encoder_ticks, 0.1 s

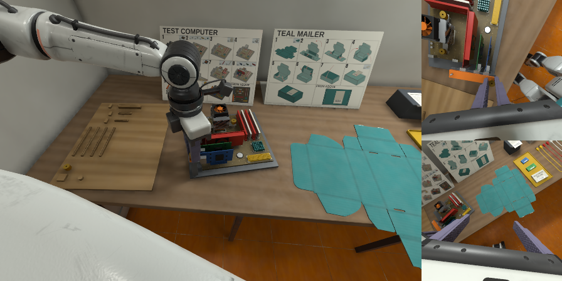R joints 120 56 -69 126 -72 107 -85, 369 -219 389, 42 3 -91, -34 -92 -19, 128. L joints 105 48 -109 119 95 -78 30, 390 191 120, 0 0 -100, -63 -77 0, 18. Torso joints 385. Base. Camera 141 30 530, 59 26 -77, 40 -92 0
3409,2690,1266,3477,1226,3267,1086,128,3239,2596,804,3404,3125,1162,2385,18,385,0,0,2048

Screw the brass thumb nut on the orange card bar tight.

3409,2689,1266,3476,1227,3268,1086,128,3235,2598,810,3403,3125,1157,2060,12,385,0,0,2048
